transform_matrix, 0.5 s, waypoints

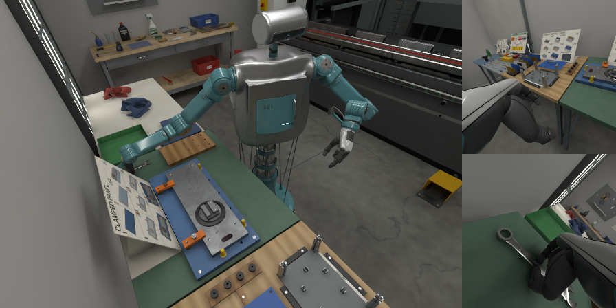R 62 -775 -22, -5 -2 -100, -90 -44 5, 4, tips 18 33 106, 18 59 108, 6 44 64. L 441 113 172, -10 -49 -87, -98 19 1, 37, tips 15 -11 124, 15 -82 126, 6 -44 74. Base. Camera 1062 -373 828, -75 11 -65, 20 98 -7
right matrix: 0.438 -0.897 -0.050 0.062 -0.899 -0.438 -0.018 -0.775 -0.006 0.053 -0.999 -0.022; gripper: 0.004; thumb: 0.018 0.033 0.106; index: 0.018 0.059 0.108; middle: 0.006 0.044 0.064
left matrix: -0.158 -0.982 -0.099 0.441 -0.853 0.186 -0.488 0.113 0.498 0.007 -0.867 0.172; gripper: 0.037; thumb: 0.015 -0.011 0.124; index: 0.015 -0.082 0.126; middle: 0.006 -0.044 0.074
base: 0.000 0.000 0.000

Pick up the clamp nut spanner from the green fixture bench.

right matrix: 0.438 -0.898 -0.051 0.062 -0.899 -0.437 -0.017 -0.775 -0.007 0.053 -0.999 0.002; gripper: 0.003; thumb: 0.017 0.032 0.105; index: 0.019 0.054 0.106; middle: 0.006 0.044 0.067
left matrix: -0.158 -0.982 -0.098 0.441 -0.853 0.186 -0.488 0.114 0.498 0.006 -0.867 0.172; index: 0.016 -0.081 0.126; middle: 0.006 -0.044 0.075
